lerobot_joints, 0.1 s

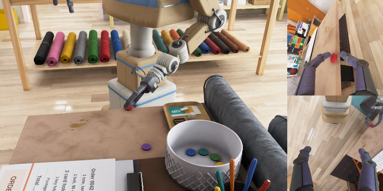R joints 133 -12 -108 79 -70 45 93, 347 2 318, 0 0 -100, 0 100 0, 126, tips 0 -74 146, 0 74 147. L joints -47 -6 -2 115 7 -2 30, 271 290 6, 89 13 -43, -28 -60 -75, 24, tips 0 21 146, 0 -20 147. Torso joints 490. Camera 727 1023 538, -51 -70 -49, -81 59 0
{"right_j1.pos": 132.9, "right_j2.pos": -12.4, "right_j3.pos": -107.8, "right_j4.pos": 79.5, "right_j5.pos": -70.4, "right_j6.pos": 44.8, "right_j7.pos": 93.2, "right_grip.pos": 100, "right_thumb_x.pos": 0.0, "right_thumb_y.pos": -74.4, "right_thumb_z.pos": 146.1, "right_index_x.pos": 0.0, "right_index_y.pos": 73.6, "right_index_z.pos": 146.7, "left_j1.pos": -47.5, "left_j2.pos": -5.9, "left_j3.pos": -1.8, "left_j4.pos": 115.4, "left_j5.pos": 6.9, "left_j6.pos": -1.7, "left_j7.pos": 30.5, "left_grip.pos": 19, "left_thumb_x.pos": 0.0, "left_thumb_y.pos": 20.9, "left_thumb_z.pos": 146.4, "left_index_x.pos": 0.0, "left_index_y.pos": -20.1, "left_index_z.pos": 146.8, "t1.pos": 490.0}

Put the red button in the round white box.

{"right_j1.pos": 132.9, "right_j2.pos": -12.4, "right_j3.pos": -107.8, "right_j4.pos": 79.5, "right_j5.pos": -70.4, "right_j6.pos": 44.8, "right_j7.pos": 93.2, "right_grip.pos": 100, "right_thumb_x.pos": 0.0, "right_thumb_y.pos": -74.4, "right_thumb_z.pos": 146.1, "right_index_x.pos": 0.0, "right_index_y.pos": 73.6, "right_index_z.pos": 146.7, "left_j1.pos": -48.2, "left_j2.pos": -4.6, "left_j3.pos": -2.8, "left_j4.pos": 114.9, "left_j5.pos": 8.2, "left_j6.pos": 0.0, "left_j7.pos": 22.0, "left_grip.pos": 19, "left_thumb_x.pos": 0.0, "left_thumb_y.pos": 21.0, "left_thumb_z.pos": 146.3, "left_index_x.pos": 0.0, "left_index_y.pos": -20.2, "left_index_z.pos": 146.8, "t1.pos": 490.0}
